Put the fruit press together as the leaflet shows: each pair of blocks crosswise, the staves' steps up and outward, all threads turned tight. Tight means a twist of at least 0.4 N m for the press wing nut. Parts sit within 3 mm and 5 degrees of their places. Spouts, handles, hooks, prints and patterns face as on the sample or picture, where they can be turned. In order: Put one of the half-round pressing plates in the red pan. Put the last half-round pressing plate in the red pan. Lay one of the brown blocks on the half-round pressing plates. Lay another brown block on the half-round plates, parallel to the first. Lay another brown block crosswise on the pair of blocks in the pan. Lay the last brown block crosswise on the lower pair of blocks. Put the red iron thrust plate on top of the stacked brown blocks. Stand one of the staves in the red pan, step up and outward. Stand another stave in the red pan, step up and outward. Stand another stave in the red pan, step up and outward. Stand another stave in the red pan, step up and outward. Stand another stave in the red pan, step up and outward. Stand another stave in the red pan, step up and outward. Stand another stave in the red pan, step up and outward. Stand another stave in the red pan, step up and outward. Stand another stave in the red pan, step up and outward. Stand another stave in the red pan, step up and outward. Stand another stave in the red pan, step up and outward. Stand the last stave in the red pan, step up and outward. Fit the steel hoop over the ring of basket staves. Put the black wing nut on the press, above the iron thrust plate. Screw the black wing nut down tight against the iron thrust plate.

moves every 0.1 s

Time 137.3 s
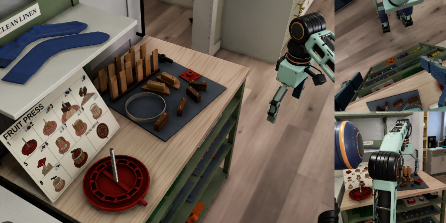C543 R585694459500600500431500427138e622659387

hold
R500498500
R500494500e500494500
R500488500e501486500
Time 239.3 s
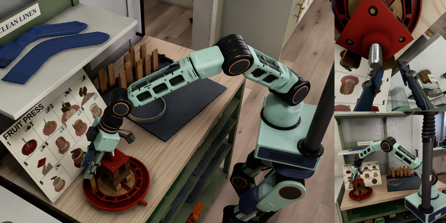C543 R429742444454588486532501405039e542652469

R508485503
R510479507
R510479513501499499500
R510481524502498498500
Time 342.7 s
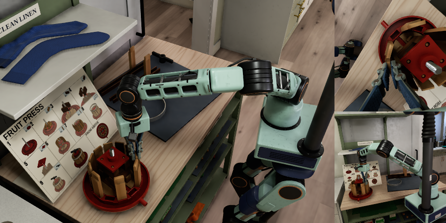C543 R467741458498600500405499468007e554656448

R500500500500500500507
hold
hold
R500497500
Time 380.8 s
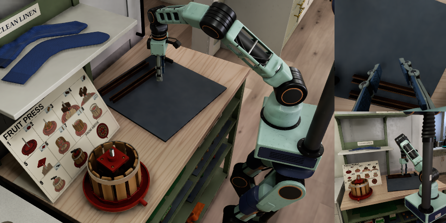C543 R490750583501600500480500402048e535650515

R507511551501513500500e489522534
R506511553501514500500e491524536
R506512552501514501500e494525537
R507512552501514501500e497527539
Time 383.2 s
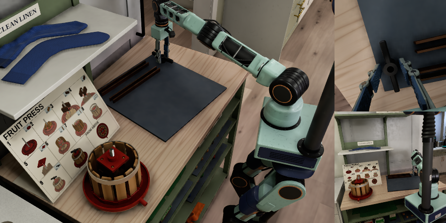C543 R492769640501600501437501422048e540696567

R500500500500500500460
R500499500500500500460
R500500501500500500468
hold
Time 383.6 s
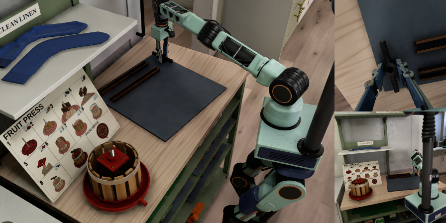C543 R492769640501600501437502422032e540696567

R500499499
R500494495
R499488488501499501500
R498481474501498501500
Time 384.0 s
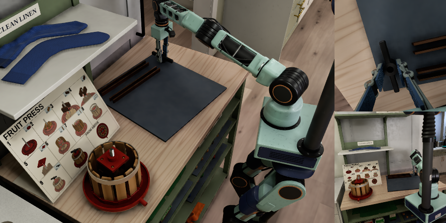C543 R491767638500600501438501422032e537690562

R498478462501497501500
R497478454501497501500e484455447
R497478450501497500500
R496479448501497500500
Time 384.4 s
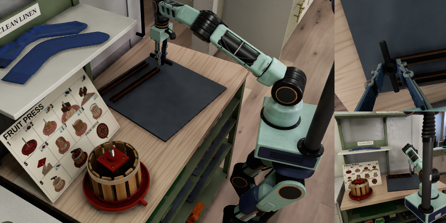C543 R490758619498600503441501419032e530670540

R496480448500496500500
R496482449500496500500
R495483448500497500500e507474458
R494483448500497500500e508478460
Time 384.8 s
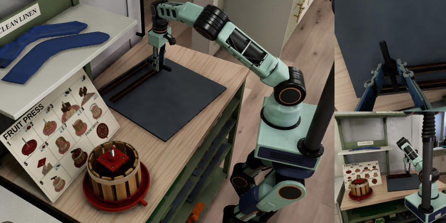C543 R488751599496600504445502416032e532655520

R494483448500496500500e511479462
R493483448500496500500e513480464
R493484448499497500500e514482467
R492485448499497500500e515485469
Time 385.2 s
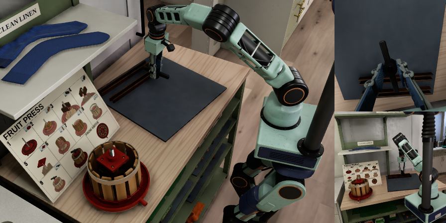C543 R484743574495600504450501413032e538646504

R491485448500496500500e516487471
R491485448500496499500e515490473
R490485448499496499500e513492475
R489486449499496499500
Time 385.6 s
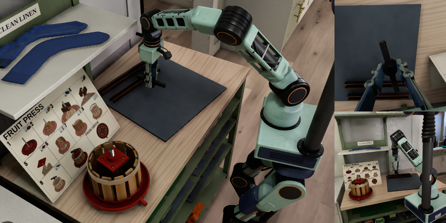C543 R479737551495600504455501411032e544641491

R488486449499496500500
R487486449499496500500
R487486449499497499500
R486487449499497499500e505503480
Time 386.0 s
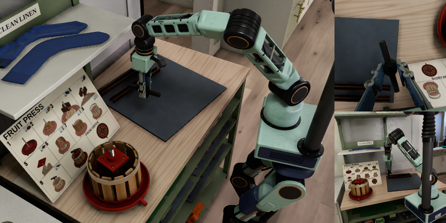C543 R473731528496600503460501408032e549639482

R486487449499496499500
R486487449500496499500
R485488450499496500500
R485488450499496500500
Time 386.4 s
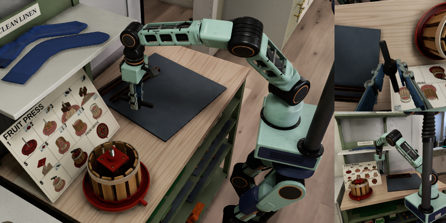C543 R466726506497600502466501406032e550642475

R485489449499496499500e495511485
R485489449499496499500e492514485
R484490448499495499500
R485491449499496500500
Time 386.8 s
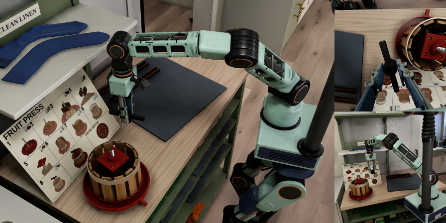C543 R460722486498600502471501404032e547648469

R485492450499496500500
R485494449499496500500
R484496450499496500500
R487498458499496500500
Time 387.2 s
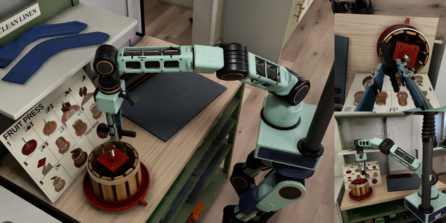C543 R452719460499600501478501402032e540657465

R490500467499497500500
R494500481
R498499493
hold
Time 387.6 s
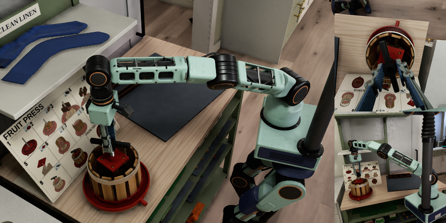C543 R449719451499600501480501402032e535664466

R500498501
hold
hold
R501500500
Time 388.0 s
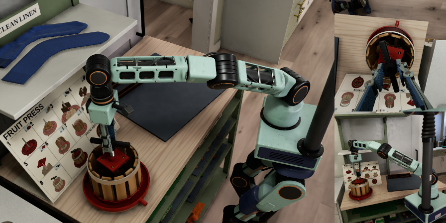C543 R449719451499600501480500402032e535664466

R501502500
R500504500
R500504500
R500504500
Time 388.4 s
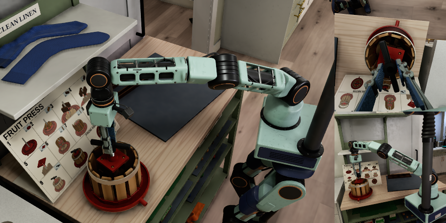C543 R449722451499600501480500402032e535663465

R500503500
R500503501
R501504500
R501504500
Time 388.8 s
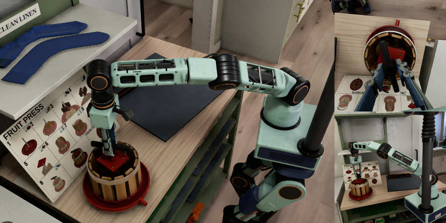C543 R449724451499600501480500402032e535663464

R500503500
R500503500
R500504500e501503496
R501504500e500502495
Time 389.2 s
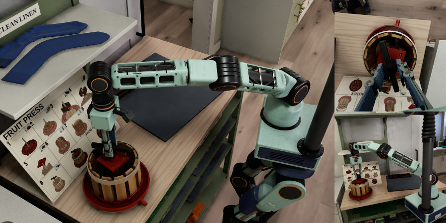C543 R449725451499600501480500402032e536664463

R500505500
R500499500
hold
hold
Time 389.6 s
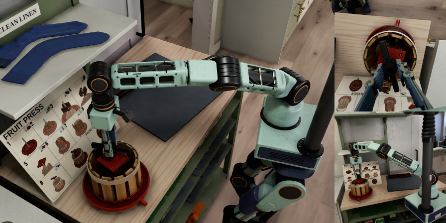C543 R449725451499600501480500402032e536664463

hold
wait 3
R500500500500514500500
R500501500500533500500
R500502500500543500500
